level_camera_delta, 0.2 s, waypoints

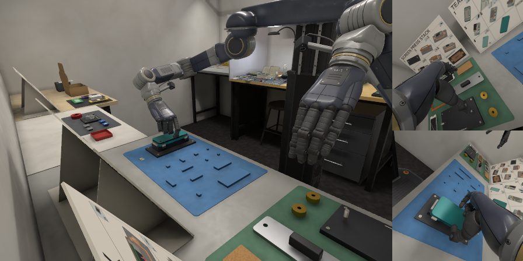R -117 342 794, 2 100 -1, 64 -2 -77, 33, tips 15 14 110, 15 80 111, 7 44 68, -10 41 61, -21 40 55. L 208 194 387, 0 100 0, 77 0 63, 96, tips 15 12 123, 21 -106 124, 4 -106 125, -13 -107 122, -28 -104 102. Base. Camera 386, -2 38 93, 100 5 0

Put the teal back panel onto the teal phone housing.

R500503499500500500497t500502499i500498500m500500501r500500501l500500500 L500500500500500500500 B500500500
